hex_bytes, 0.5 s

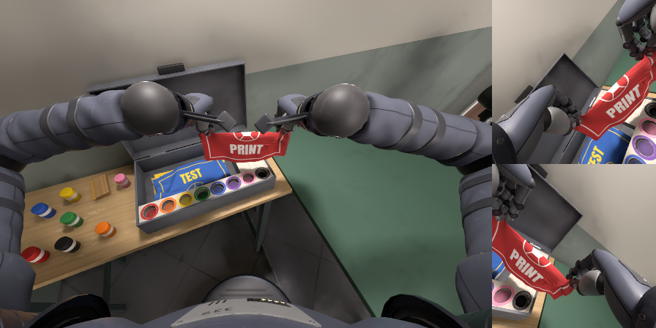R 96 320 362, 0 97 26, -19 -25 95, 0, tips 12 45 124, 23 53 126, 3 55 126, -13 47 122, -28 49 109. L -98 318 363, 0 97 25, -19 25 -95, 0, tips 15 -39 124, 21 -51 126, 4 -49 124, -12 -47 122, -28 -49 109. Base. Head 0 52. Camera 556, 0 79 62, 100 0 0

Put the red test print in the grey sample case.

800800800800800800FFF80080080080080080080080080080080080080080080080A7FA804800800800FFF800800800800800800800800800800800800800800800800800A07800800
